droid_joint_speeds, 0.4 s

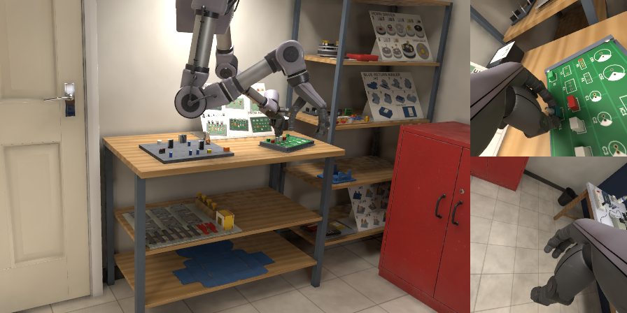R joints -15 3 140 0 -100 0, 313 -287 283, -21 -5 -98, 98 0 -21, 60, tips 15 9 125, 24 84 126, 5 84 125, -14 85 122, -36 84 110. L joints -1 33 49 -5 -34 74, 338 677 45, 0 2 -100, -41 -91 -2, 4, tips 14 -33 124, 21 -59 126, 5 -45 63, -12 -43 55, -28 -41 51. Torso joints 659. Base. Camera 103 -1605 564, 1 96 -27, 100 0 6

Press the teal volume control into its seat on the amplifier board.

[0.00, 0.01, 0.00, 0.00, 0.00, 0.01, 0.37, 0.000, 0.000, 0.000, 0.000, 0.000, 0.000, 0.000, 0.000, 0.000, 0.000, 0.000, 0.000, 0.000, 0.000, 0.000, 0.01, -0.02, -0.05, -0.04, 0.03, 0.02, 1.00, 0.000, 0.000, 0.000, 0.000, 0.000, 0.000, 0.000, 0.000, 0.000, 0.000, 0.000, 0.000, 0.000, 0.000, 0.000, 0.000, 0.000, 0.000, 0.000]
